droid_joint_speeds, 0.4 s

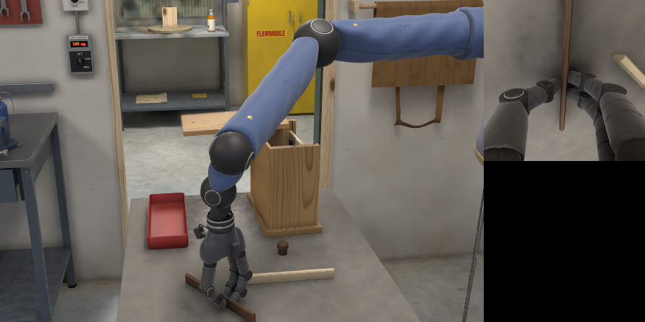R joints 93 -17 -122 56 -65 21 -60, 807 290 24, -4 -2 -100, -69 -72 4, 5, tips 0 -15 176, 15 13 178, -15 13 178. Torso joints 796. Base. Camera 668 1509 797, 8 -94 -34, -100 -8 -1

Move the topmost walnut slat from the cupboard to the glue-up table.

[0.00, 0.00, 0.00, 0.00, 0.00, 0.00, 0.00, 0.90, 0.000, -0.023, 0.004, 0.000, 0.022, 0.004, 0.000, 0.022, 0.003, 0.000, 0.000, 0.000, 0.000]
